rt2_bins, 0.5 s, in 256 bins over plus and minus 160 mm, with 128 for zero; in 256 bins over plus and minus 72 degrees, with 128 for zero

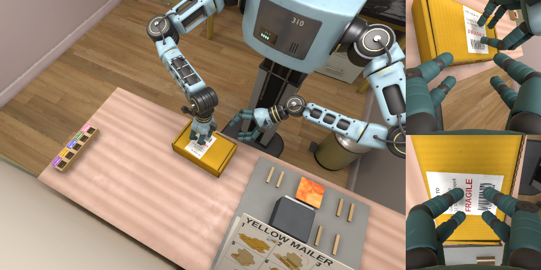R 438 -69 107, 4 0 -100, -100 -8 -4, 23, tips 18 -19 131, 19 20 131, -19 20 131, -19 -19 131. L 345 26 137, 57 -61 -56, -13 -74 66, 50, tips 19 33 131, 19 -33 131, -19 -33 131, -19 33 131. Base. Camera 776 195 911, -38 -29 -88, -61 79 0

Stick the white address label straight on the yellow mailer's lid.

0 124 128 109 128 128 128 204 128 128 128 128 128 128 128 128 128 128 128 128 128 128 128 128 128 128 139 128 128 128 128 128 128 128 128 128 128 128 128 128 128 128
